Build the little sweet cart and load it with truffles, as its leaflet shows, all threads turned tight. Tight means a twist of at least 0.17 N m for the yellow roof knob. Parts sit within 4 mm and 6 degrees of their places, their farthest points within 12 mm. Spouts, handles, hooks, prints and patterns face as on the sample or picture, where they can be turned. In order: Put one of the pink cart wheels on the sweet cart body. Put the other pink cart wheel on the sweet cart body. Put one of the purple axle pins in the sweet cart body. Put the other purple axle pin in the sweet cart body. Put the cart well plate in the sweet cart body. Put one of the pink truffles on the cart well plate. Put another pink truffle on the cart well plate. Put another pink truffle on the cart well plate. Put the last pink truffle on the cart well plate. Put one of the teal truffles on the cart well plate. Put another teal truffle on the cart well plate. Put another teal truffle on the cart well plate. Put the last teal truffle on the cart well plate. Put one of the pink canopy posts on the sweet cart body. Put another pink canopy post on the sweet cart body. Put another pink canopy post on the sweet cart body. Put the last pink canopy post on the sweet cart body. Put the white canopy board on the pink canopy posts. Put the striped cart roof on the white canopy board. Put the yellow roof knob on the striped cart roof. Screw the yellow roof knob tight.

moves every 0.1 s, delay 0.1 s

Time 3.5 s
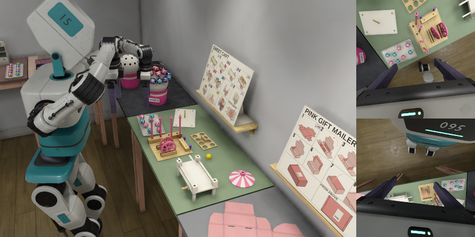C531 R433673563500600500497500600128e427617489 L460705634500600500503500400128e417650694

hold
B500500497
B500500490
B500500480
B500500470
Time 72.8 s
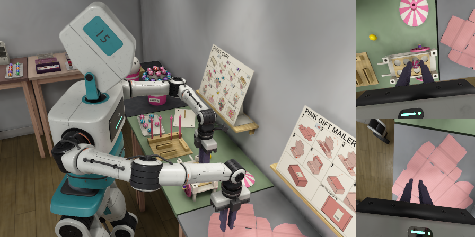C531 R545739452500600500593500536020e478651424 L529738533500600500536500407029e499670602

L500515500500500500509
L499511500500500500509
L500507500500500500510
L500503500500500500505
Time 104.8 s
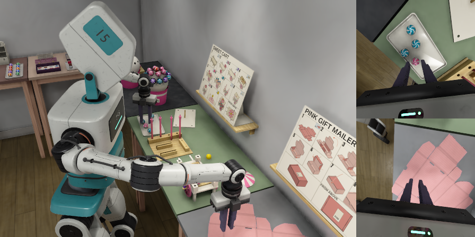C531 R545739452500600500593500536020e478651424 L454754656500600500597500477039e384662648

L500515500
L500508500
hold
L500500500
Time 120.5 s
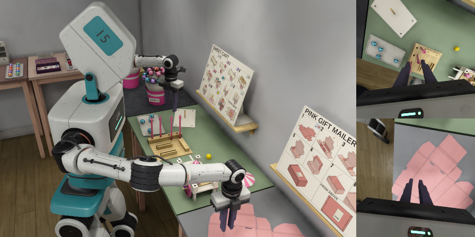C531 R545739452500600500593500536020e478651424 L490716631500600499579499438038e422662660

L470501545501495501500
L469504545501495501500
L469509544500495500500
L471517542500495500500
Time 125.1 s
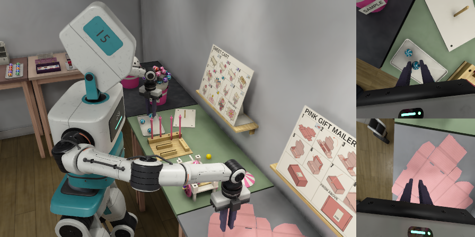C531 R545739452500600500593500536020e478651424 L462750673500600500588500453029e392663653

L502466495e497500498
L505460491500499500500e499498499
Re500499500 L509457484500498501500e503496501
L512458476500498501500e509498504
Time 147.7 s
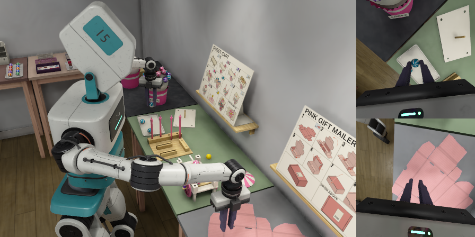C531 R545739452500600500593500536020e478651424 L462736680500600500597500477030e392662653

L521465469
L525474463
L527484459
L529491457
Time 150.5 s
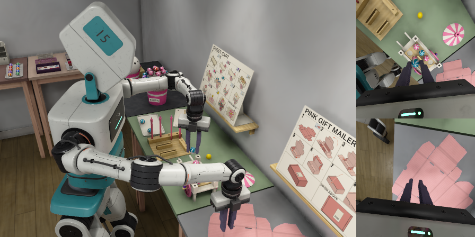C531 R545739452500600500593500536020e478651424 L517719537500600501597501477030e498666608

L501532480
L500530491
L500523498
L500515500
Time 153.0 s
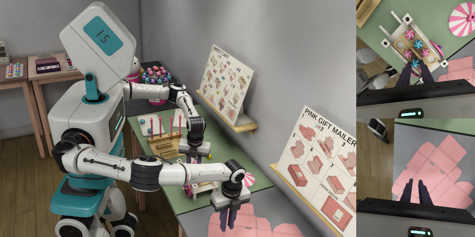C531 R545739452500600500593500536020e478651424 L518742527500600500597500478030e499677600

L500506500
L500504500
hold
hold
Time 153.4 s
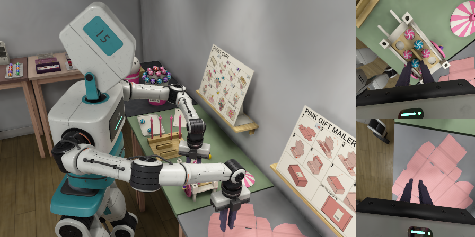C531 R545739452500600500593500536020e478651424 L518745527500600500597500478030e499678600

L500500500500500500504
hold
hold
hold
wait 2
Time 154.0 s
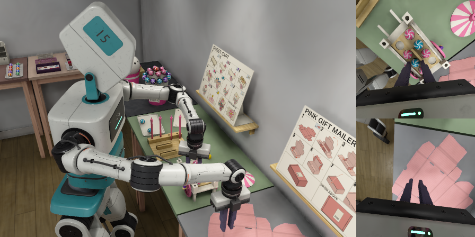C531 R545739452500600500593500536020e478651424 L518745527500600500597500478034e499678600

L500497500
L500493500
L500486500
L500479501e502486500
L499467503500501500500
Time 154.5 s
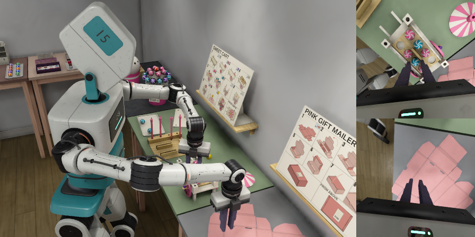C531 R545739452500600500593500536020e478651424 L518741527500600500597500478034e499676600

L496458508500504500505
L490457518500506500500
L485463529501507500500
L481476539501509500500
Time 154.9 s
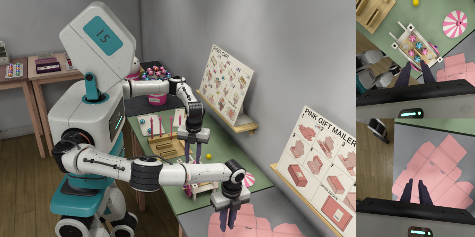C531 R545739452500600500593500536020e478651424 L516725532500600500596499473034e499668604

L478487545500510501500
L477495547500509501500
L476500547501509501500e473498544
L476501547501510501500
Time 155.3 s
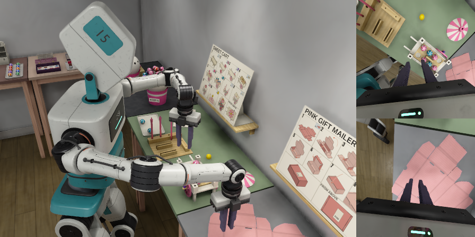C531 R545739453500600500593500536020e478651424 L507717550501600499592499460039e491666623

L476500548500510501500
L475501548500509501500
L476501548501509501500
L476501547501509501500
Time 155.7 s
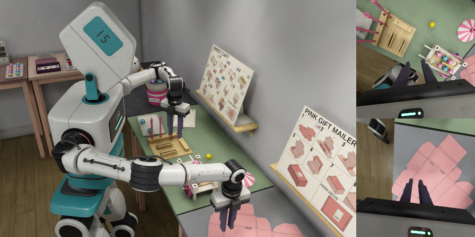C531 R545739453500600500593500536020e478651424 L496717571501600499585499447039e474665642

L476501547501509501500
L476500548501510501500
L476500548501510500500
L476501547500509500500
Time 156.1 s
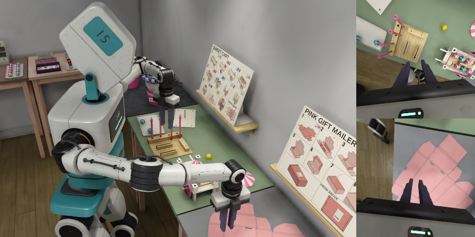C531 R545739452500600500593500536020e478651424 L486717593500600500576499435039e448664656

L476500547500509501500
L476500548501509501500
L476500548501509501500e437497493
L476500548501510500500e442502488
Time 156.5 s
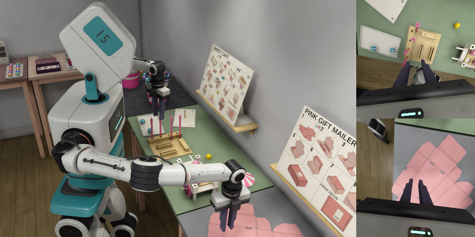C531 R545739452500600500593500536020e478651424 L475717614500600499566499425039e416661659

L477500548501510500500
L476500547501509500500
L476501547501509501500
L477505547501510501500e471503485
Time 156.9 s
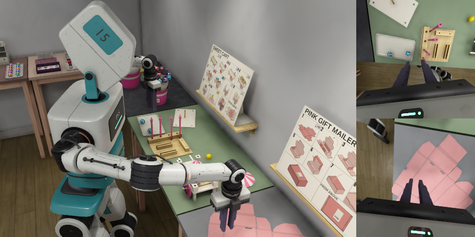C531 R545739452500600500593500536020e478651424 L464717635501600499555499416039e392661653

L477510546501510500500e476505485
L478518544501510500500e480504487
L481526540501510500500e485504490
L485536532501509500500e491504494
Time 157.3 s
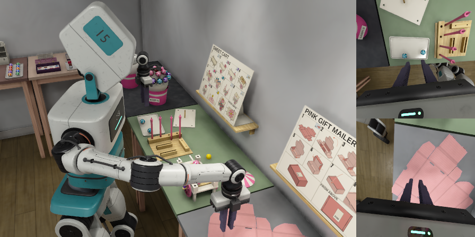C531 R545740452500600500593500536020e478651424 L454722655500600499542499409039e380663646

Re500501500 L488543525501507500500e495507496
Re500500500 L493547517501506500500e499508499
L496546509501505500500e502508501
L499537504e503506502
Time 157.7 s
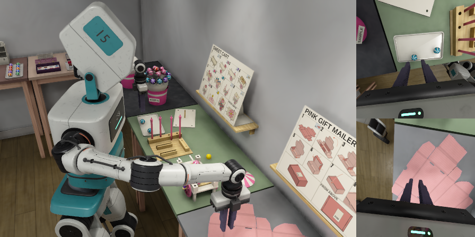C531 R545739452500600500593500536020e478651424 L448740667500600499531499405039e377666644

L500525501501501500500e501505501
L500512500
hold
hold
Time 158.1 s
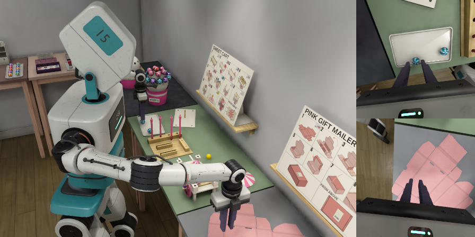C531 R545739452500600500593500536020e478651424 L448752668500600500529500404039e379668645

hold
hold
L500509500
L501517500
L501518500
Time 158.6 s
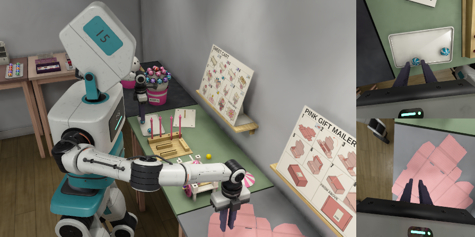C531 R545739452500600500593500536020e478651424 L448755668500600500529500404039e379668645

L501515500
L500509500
hold
hold
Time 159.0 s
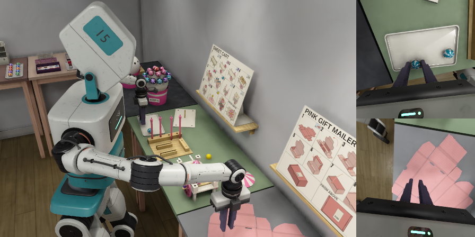C531 R545739452500600500593500536020e478651424 L448760668500600500529500404039e380669646

L500499500500500500497
L500500500500500500496
hold
hold
L500500500500500500497
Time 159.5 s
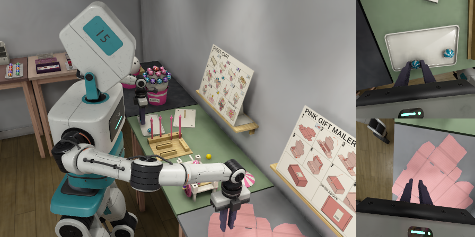C531 R545739452500600500593500536020e478651424 L448760668500600500529500404035e380669646

hold
L500500500500500500497
hold
hold
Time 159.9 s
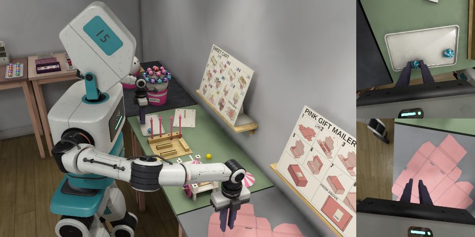C531 R545739452500600500593500536020e478651424 L448760668500600500529500404030e380669646

hold
L500495500
L500489500e495500497
L500482499e496500497
L501477500500501500500
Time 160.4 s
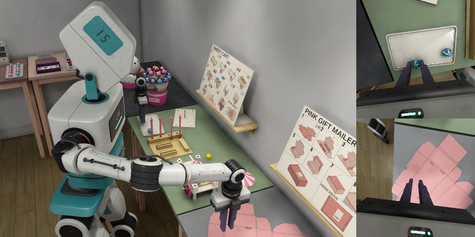C531 R545739452500600500593500536020e478651424 L448757668500600500529500404029e380669646

L501470499500502500500
L502464497500503500500
L505457495500504500500e499492500
L508453493500505500500e502495502
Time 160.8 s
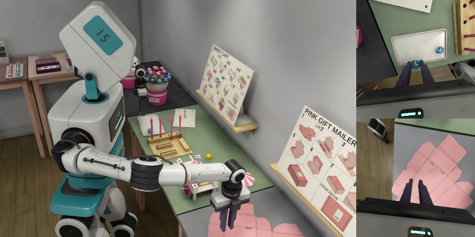C531 R545739452500600500593500536020e478651424 L449742667500600500525500403029e378666644

L512452489500507500500e507495506
Re500499500 L516453485499508500500e513493509
L521457481499508501500e520491513
L526461477500509501500e523482514
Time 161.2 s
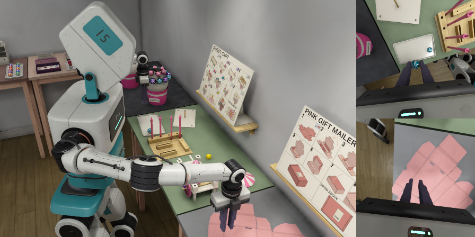C531 R545739452500600500593500536020e478651424 L455721661500600500515500401029e380663646

L530466473500511500500e528476514
L533472469499511500500e534483515
L536479467499512500500e542498518
L538486465499512500500
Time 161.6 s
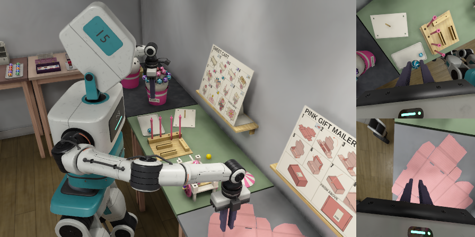C531 R545739452500600500593500536020e478651424 L468707649500600500499500400029e393655653

L539490465500511500500
L539494464500511500500
L539497464499512500500
L539499464499512500500
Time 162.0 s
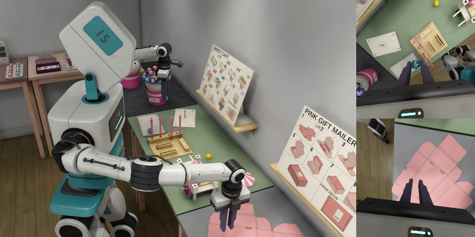C531 R545739452500600500593500536020e478651424 L486703633500600500481500402029e416658659

L540500464500511499500
L539501464500511499500
L538500463500511499500
L538500462500511500500e554509482
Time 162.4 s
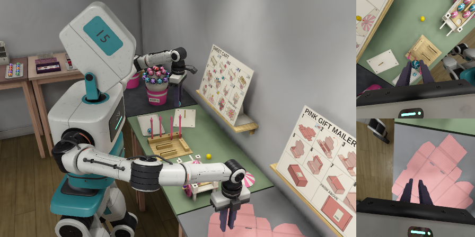C531 R545739452500600500593500536020e478651424 L503703617500600500464500407029e443664658

L536500460500512500500e549503479
L533500458500512499500e543494478
Re500500500 L529500456499512499500e537487476
Re500500500 L527500454499512499500e534482475
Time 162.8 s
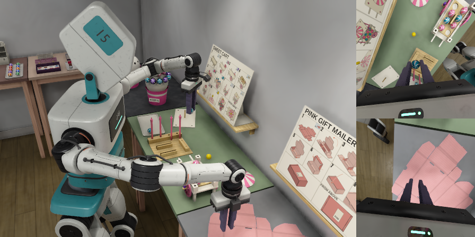C531 R545739452500600500593500536020e478651424 L518703599499600500448500415029e466665648

L523500453500512499500e531480473
L520500451500512499500e529482471
L516500450499511499500e527485469
L513500449499511500500e525489467
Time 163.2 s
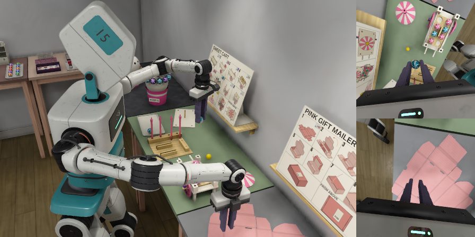C531 R545739452500600500593500536020e478651424 L528703577500600501433500426029e481657635

L509500448500512500500e525493463
L506500447500512499500e522496463
L504503447499511499500e520497461
L503507448499511500500
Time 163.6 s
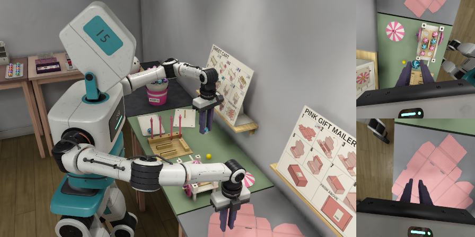C531 R545739452500600500593500536020e478651424 L532703554500600501421500439029e492653618

L502514450499511500500
L502522454500511499500
L502532462500510499500
L501539469499509500500
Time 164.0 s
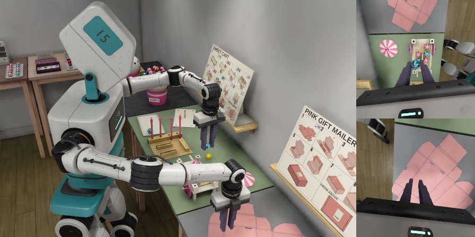C531 R545739452500600500593500536020e478651424 L532711532500600501412500453029e499655600

L501541480499507500500
L501539489499505499500e502516493
L500533494499503499500
L500526497500502500500
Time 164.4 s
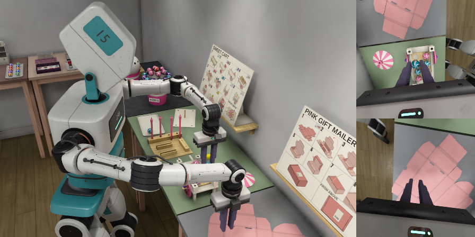C531 R545740452500600500593500536020e478651424 L533728524500600500407500462029e501663593

L500520499500501500500
L500514500
L500507501
hold
